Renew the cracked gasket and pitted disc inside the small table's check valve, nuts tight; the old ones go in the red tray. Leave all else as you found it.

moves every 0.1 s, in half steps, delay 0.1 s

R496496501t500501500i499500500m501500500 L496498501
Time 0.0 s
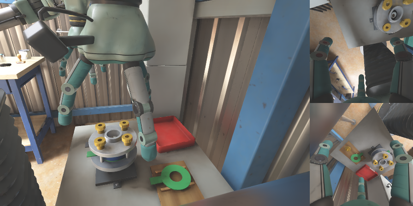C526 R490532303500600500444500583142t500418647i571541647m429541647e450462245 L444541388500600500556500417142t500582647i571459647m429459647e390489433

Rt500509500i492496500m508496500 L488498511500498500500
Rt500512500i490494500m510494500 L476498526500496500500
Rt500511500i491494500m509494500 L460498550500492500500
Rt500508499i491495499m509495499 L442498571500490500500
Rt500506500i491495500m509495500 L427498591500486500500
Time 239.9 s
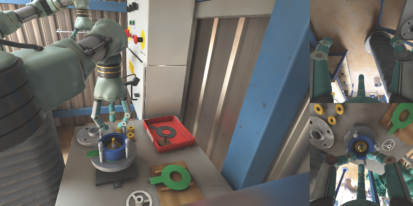C526 R473568354500600500526500404031t500476646i521512647m479512647e456519286 L408533487500600500571500429142t500582647i571459647m429459647e344484516

R563516411500528500500
R571530401500532500500
R566548406500534498500
R555574423500536498500
R542596438500536498500
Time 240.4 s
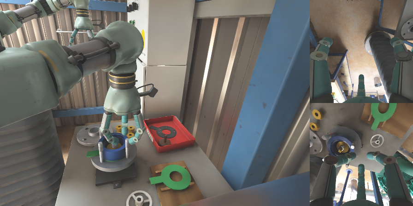C526 R485571338499600500508500400031t500476646i521512647m479512647e449517277 L408533487500600500571500429142t500582647i571459647m429459647e344484516

R536612449500534498500
R531612454500532498500
R528604459500530498500
R521588465500526500500
R516568472500520500500
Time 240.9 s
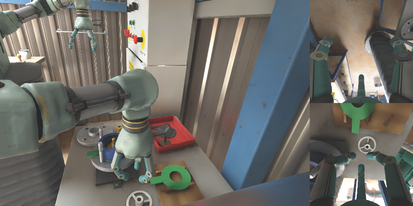C526 R493592327500600500485500401031t500476646i521512647m479512647e446521275 L408533487500600500571500429142t500582647i571459647m429459647e344484516

R510544481500514498500
R504522491500508498500
hold
hold
R498498500
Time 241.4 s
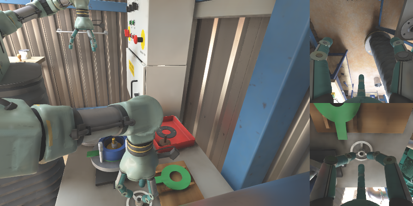C526 R496602323500600500475500403031t500476646i521512647m479512647e447523275 L408533487500600500571500429142t500582647i571459647m429459647e344484516

hold
R498500500
R498508500
R498518500
R498528500500502500500
R496532501
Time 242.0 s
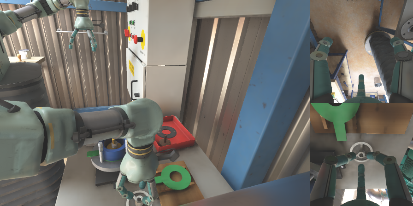C526 R496604323500600500475500403031t500476646i521512647m479512647e447524276 L408533487500600500571500429142t500582647i571459647m429459647e344484516

R498532500
R498528500
R498518500
R496510501
hold
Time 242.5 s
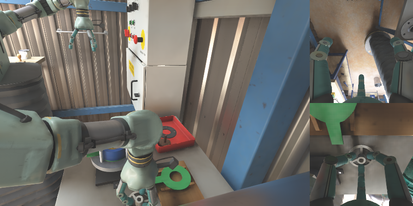C526 R496610323500600500474500403031t500476646i521512647m479512647e448526277 L408533487500600500571500429142t500582647i571459647m429459647e344484516

hold
hold
Rt500503500i496498500m504498500
Rt500504500m505498500
Rt500504500i495497500m505497500
Rt500504501i495497500m505497500
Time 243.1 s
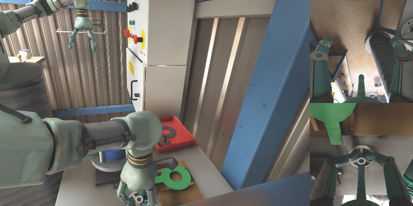C526 R496611323500600500474500403025t500479646i518510647m482510647e448526277 L408533487500600500571500429142t500582647i571459647m429459647e344484516

Rt500504501
Rt500500499i498499499m502499499
Rt500505497i491495495m509495495
Rt500511494i485491491m515491491
R498496500t500514493i482490489m518490489
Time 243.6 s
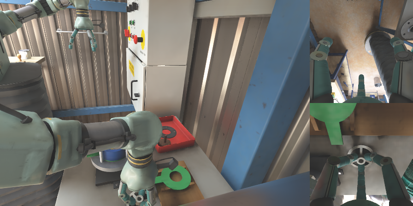C526 R496610323500600500474500403018t500482646i514508646m486508646e448526277 L408533487500600500571500429142t500582647i571459647m429459647e344484516

R498490500t500514493i482490489m518490489
R498484500t500514493
R498476500i483489489
R496474501
R496478501
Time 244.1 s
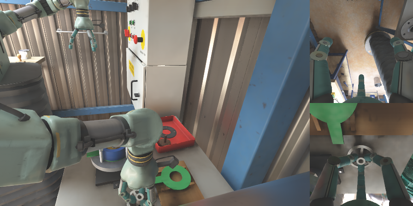C526 R496608323500600500474500403016t500483645i513508646m486507646e448526277 L408533487500600500571500429142t500582647i571459647m429459647e344484516

hold
hold
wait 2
R498490500
R498482500
R498470500
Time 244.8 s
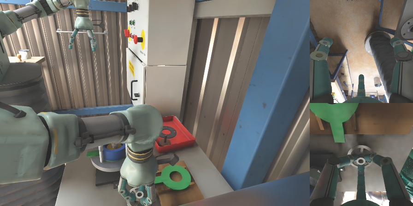C526 R496606323500600500474500403016t500483645i513508646m486507646e447525276 L408533487500600500571500429142t500582647i571459647m429459647e344484516

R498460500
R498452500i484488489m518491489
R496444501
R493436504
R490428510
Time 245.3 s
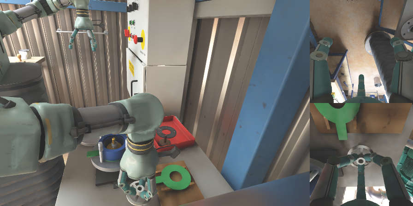C526 R496599323500600500474500403016t500483646i514507645m487507645e446522275 L408533487500600500571500429142t500582647i571459647m429459647e344484516

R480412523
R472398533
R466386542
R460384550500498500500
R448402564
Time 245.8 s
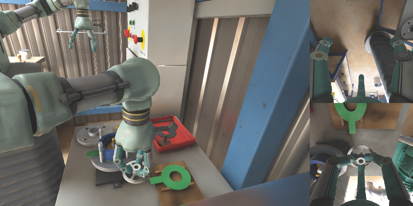C526 R493582327500600500474500403016t500483646i514507645m487507645e446519274 L408533487500600500571500429142t500582647i571459647m429459647e344484516

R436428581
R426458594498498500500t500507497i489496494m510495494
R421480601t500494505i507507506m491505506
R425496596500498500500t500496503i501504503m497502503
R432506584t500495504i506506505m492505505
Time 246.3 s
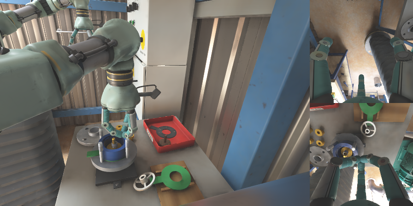C526 R481568343500600500475500403000t500490643i507502642m494503642e451519280 L408533487500600500571500429142t500582647i571459647m429459647e344484516

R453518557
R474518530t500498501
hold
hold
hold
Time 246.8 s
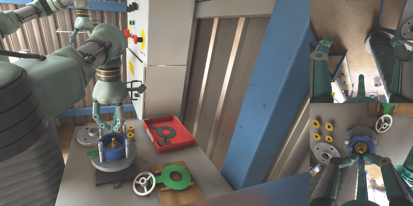C526 R472571355500600500476500403014t500485647i513507647m487508647e457522287 L408533487500600500571500429142t500582647i571459647m429459647e344484516

hold
R498486500t500494500i505503500m495503500
R501476496t500492500i507504500m493504500
R518484480502498498500i507504500
R538500459503494493500
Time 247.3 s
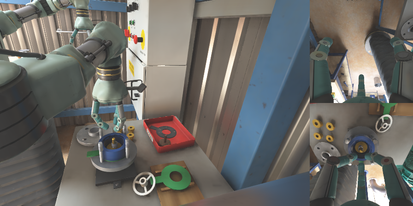C526 R473570354500600500476500403025t500479647i517510647m482510647e457522287 L408533487500600500571500429142t500582647i571459647m429459647e344484516

R555516443506492489500
R562522436509490484500
R563524433513490477500
R563526433518490470500
R563526431523490462500
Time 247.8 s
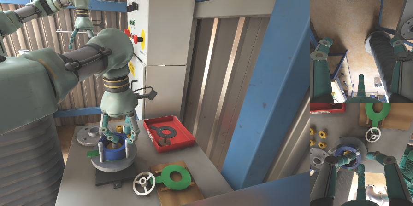C526 R484573343510599506482508402031t500477647i520512647m480512647e449520278 L408533487500600500571500429142t500582647i571459647m429459647e344484516

R558528436526490460500
R539540455520494469500
R519558475
R507572492
R502580500
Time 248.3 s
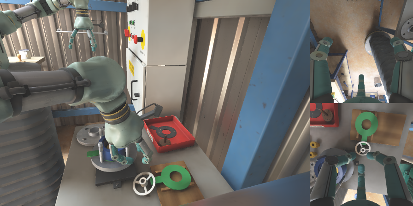C526 R494582334529594519490523403031t500477647i521512647m480512647e436513266 L408532487500600500571500429142t500582647i571459647m429459647e344484516

R498582500502500498500
R496580501
R498562500
R501544504
R503528505
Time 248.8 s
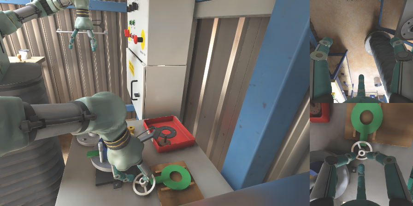C526 R494598334530593520490524403031t500477647i521512647m480512647e438517268 L408533487500600500571500429142t500582647i571459647m429459647e345484516

R504522507
R505520505
R505520505
R505520505
R505520505
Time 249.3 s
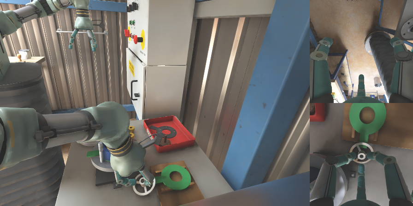C526 R496603335530593520490524403031t500477647i521512647m480512647e441520270 L408533487500600500571500429142t500582647i571459647m429459647e344484516

R505520505
R503518505
R501512504
hold
hold
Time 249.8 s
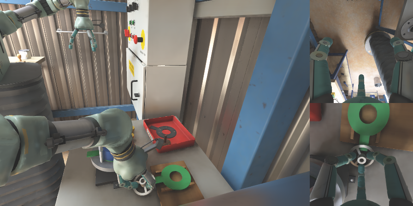C526 R497607336530593520490524403031t500477647i521512647m480512647e442522271 L408533487500600500571500429142t500582647i571459647m429459647e344484516

R498498500
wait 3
Rt500504500i496498500m504498500
Rt500505500i495497500m505497500
Rt500505500i495497500
Rt500505500i495497500m505497500
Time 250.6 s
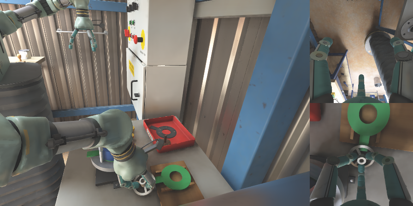C526 R497608336530593520490524403023t500480647i517510647m483510647e442522272 L408533487500600500571500429142t500582647i571459647m429459647e344484516

Rt500504498i494497497m506497497
Rt500509496i487493493m513493493
Rt500514492i481489488m519489488
Rt500514493
Rt500514493
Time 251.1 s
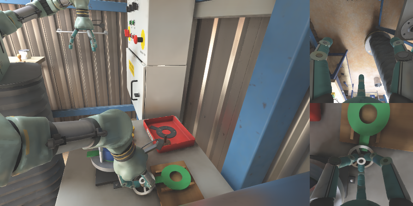C526 R497608336530593520490524403016t500484645i514508646m486508646e442522272 L408533487500600500571500429142t500582647i571459647m429459647e344484516

Ri482489489m519490489
hold
R496492501
R496488499
R496484499
R496482499
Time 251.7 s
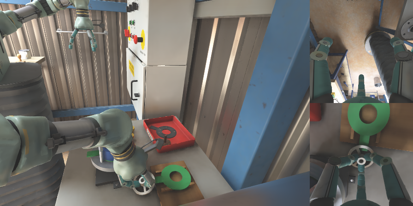C526 R497607336530593520490524403015t500484645i514508646m486508646e442522271 L408533487500600500571500429142t500582647i571459647m429459647e344484516

R496482499
R496480499
R499472496
R503460495
R505452495
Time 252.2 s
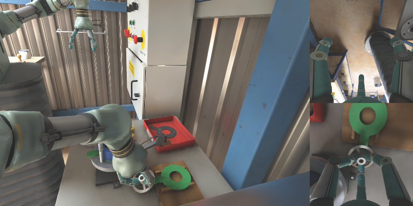C526 R497604335530593520490524403015t500484645i514508646m486508646e441521271 L408533487500600500571500429142t500582647i571459647m429459647e344484516

R507450494498500502500
R505458495494500510500
R505466497489500517500
R504474499484498522500
R504476501483498524500
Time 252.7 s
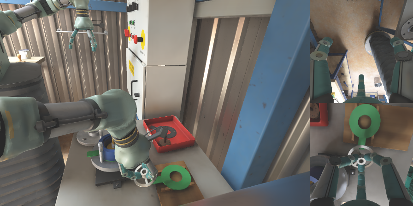C526 R498596334526595518489521403015t500484645i514508646m486508646e441519270 L408533487500600500571500429142t500582647i571459647m429459647e344484516

R504476499481500527500
R504476499481500527500
R502476500481500527500
R502478502483500526500
R500484502488500519500
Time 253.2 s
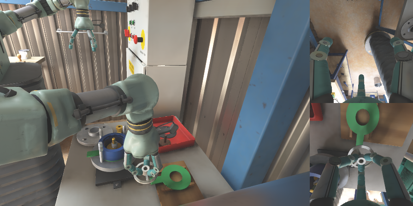C526 R499592333508599506487507401015t500484645i514508646m486508646e448523277 L408533487500600500571500429142t500582647i571459647m429459647e344484516

hold
hold
hold
R496496499498500500500
hold
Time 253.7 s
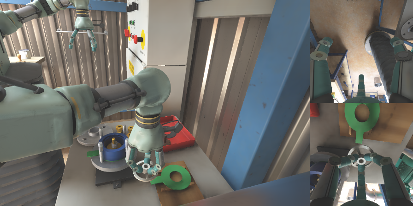C526 R499590333500600501487501401015t500484645i514508646m486508646e452524281 L408533487500600500571500429142t500582647i571459647m429459647e344484516

R498496500
hold
hold
R498490500
R496482501
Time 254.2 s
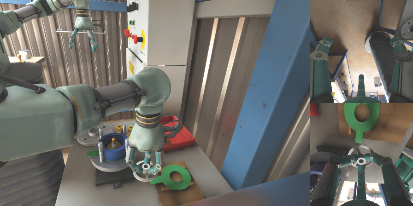C526 R499590333500600500487500401015t500484645i514508646m486508646e452524281 L408533487500600500571500429142t500582647i571459647m429459647e344484516

R496470501
R496460501
R498452500
R496444501
R493440504500504500500
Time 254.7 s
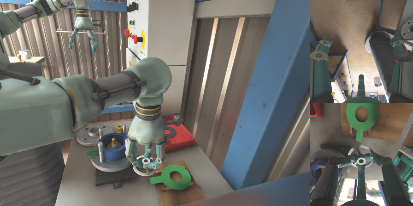C526 R499584333500600500487500401015t500484645i514508646m486508646e452523281 L408533487500600500571500429142t500582647i571459647m429459647e344484516

R486434509500508500500
R468430521500518500500
R449428538500528500500
R428444554500536500500
R414466566500540500500e514496515
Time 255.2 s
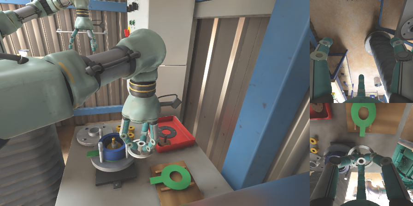C526 R494571337500600500476500403015t500484645i514508646m486508646e452520281 L408533487500600500571500429142t500582647i571459647m429459647e344484516

R405484574500540500500e516504519
R401494574500540500500e522508528
R410502568500536500500
R424510555500530500500
R448522536500520502500
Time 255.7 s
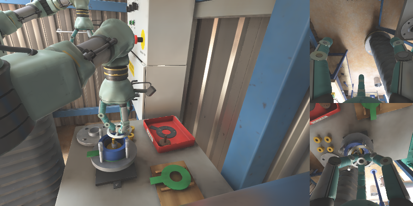C526 R477569351500600500451500413015t500484645i514508646m486508646e455520284 L408533487500600500571500429142t500582647i571459647m429459647e344484516

R471528518
R487524507
hold
hold
hold
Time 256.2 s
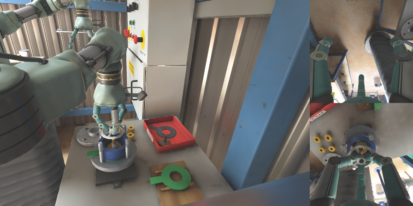C526 R472573355500600500446500416015t500484645i514508646m486508646e457523287 L408533487500600500571500429142t500582647i571459647m429459647e344484516

hold
R498506500
R498516500
R498526498
R498530498
R498532498
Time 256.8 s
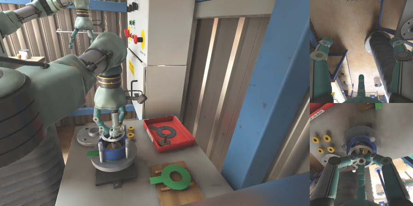C526 R472576355499600500446500416015t500484645i514508646m486508646e456524286 L408533487500600500571500429142t500582647i571459647m429459647e344484516

R498530500
R498530500
R498528500
R498520500
hold
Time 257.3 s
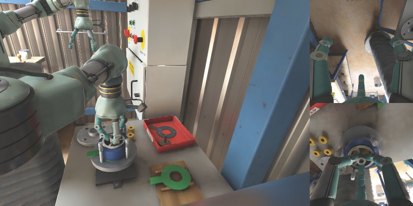C526 R472583355499600500446500416015t500484645i514508646m486508646e456526286 L408533487500600500571500429142t500582647i571459647m429459647e344484516

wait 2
Rt500511495i487491492m514492492
Rt500504499i495497498m505497498
Rt500499500i501500500m499500500
Rt500498500i502501500m498501500
Rt500497500i503502500m497502500
Rt500496500i503502500m497502500
Rt500487500i511507500m489507500
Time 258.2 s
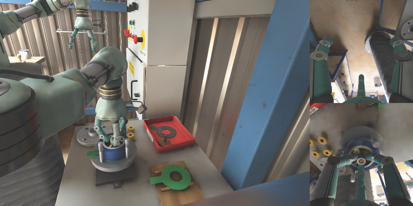C526 R472584355499600500446500416022t500481646i517509646m484509646e456527286 L408533487500600500571500429142t500582647i571459647m429459647e344484516

Rt500480500i517510500m483510500
Rt500471500i522513500m477513500
R498498502500500498500t500461500i529517500m471517500
Rt500452497i536521498m465521498
Rt500452495i534520497m469519497
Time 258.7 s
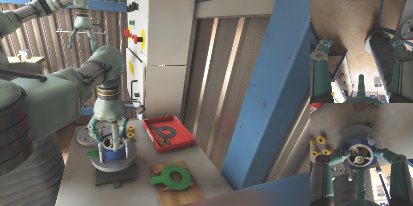C526 R471583353500600500445500417075t500459646i541524646m457524647e455526285 L408532486500600500571500429142t500582647i571459647m429459647e345484516

Rt500454492i513508499m489507499
Rt500455491i498499501m502498501
Rt500459489i492495502m508495502
Rt500464489i493496501
hold
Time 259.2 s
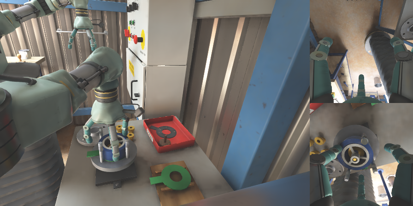C526 R472584352501600502443503418123t500425644i558533646m443533646e454526283 L408532486500600500571500429142t500582647i571459647m429459647e345484516

Rt500508502
Rt500522507
Rt500523507
R496496491t500515504
R500492498t500507502
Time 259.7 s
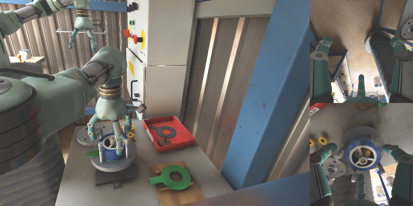C526 R472584355500600500445500416115t500432645i555532646m444532647e456527286 L407532487500600500571500429142t500582647i571459647m429459647e344484517

R500484502
R498470502t500505501
R496458501
R496446499t500504501
R496438499
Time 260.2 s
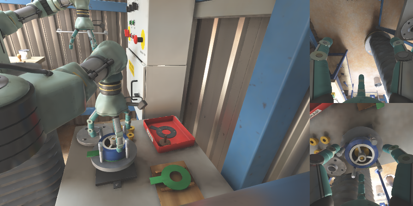C526 R472579355500600500445500416113t500435646i555532646m444532647e456525286 L408533487500600500571500429142t500582647i571459647m429459647e344484516

R496432499
R500432500500502500500
R518444496500506500500t500499499
R541462491500514500500
R574490484500526500500
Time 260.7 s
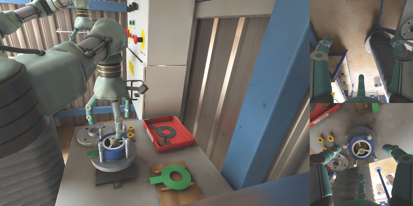C526 R474567354500600500444500417111t500438647i555532646m444532647e457521287 L408533487500600500571500429142t500582647i571459647m429459647e344484516

R604514478500536500500t500499500
R621532472500544500500
R629542470500546500500
R625558471500548498500
R615572473500548498500
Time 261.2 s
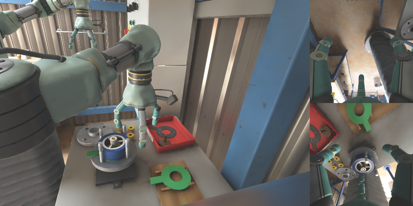C526 R495572350499600500424499435112t500436647i555532646m444532647e459522289 L408533487500600500571500429142t500582647i571459647m429459647e344484516

R607588475500548498500
R599594477500548498500
R591596478500544498500
R582590480500542498500
R564572484500534498500
